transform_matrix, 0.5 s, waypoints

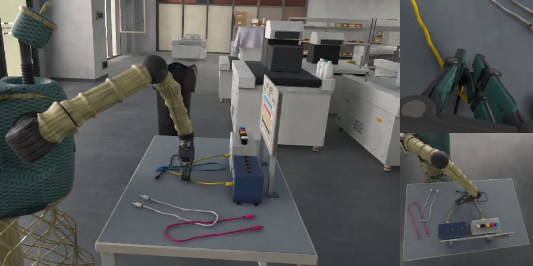R 685 -27 33, -21 -76 -62, -96 27 0, 14. Base. Camera 265 -1497 726, 30 91 -30, 95 -30 3
matrix: -0.168 -0.964 -0.208 0.685 -0.592 0.267 -0.760 -0.027 0.788 -0.004 -0.615 0.033; gripper: 0.014
base: 0.000 0.000 0.000

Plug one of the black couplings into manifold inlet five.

matrix: -0.166 -0.963 -0.210 0.672 -0.589 0.268 -0.763 -0.075 0.791 -0.003 -0.611 0.033; gripper: 0.000
